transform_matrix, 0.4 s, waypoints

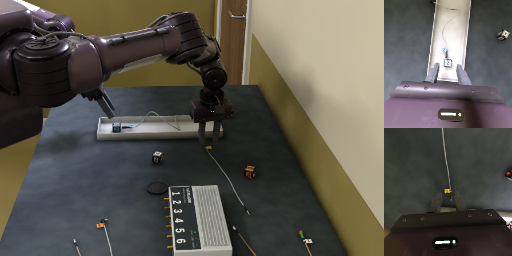R 644 -145 35, 6 9 -99, -84 55 0, 30. L 525 144 75, 33 -32 -89, -68 -73 2, 42. Base. Camera -409 -957 734, 69 57 -45, 65 -76 2
right matrix: -0.544 -0.837 0.058 0.644 -0.833 0.547 0.085 -0.145 -0.103 -0.002 -0.995 0.035; gripper: 0.030
left matrix: 0.655 -0.681 0.329 0.525 -0.598 -0.733 -0.324 0.144 0.462 0.015 -0.887 0.075; gripper: 0.042
base: 0.000 0.000 0.000

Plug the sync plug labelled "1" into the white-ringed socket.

right matrix: -0.543 -0.838 0.062 0.644 -0.833 0.546 0.086 -0.144 -0.106 -0.005 -0.994 0.014
left matrix: 0.655 -0.680 0.330 0.525 -0.598 -0.733 -0.323 0.143 0.462 0.014 -0.887 0.075
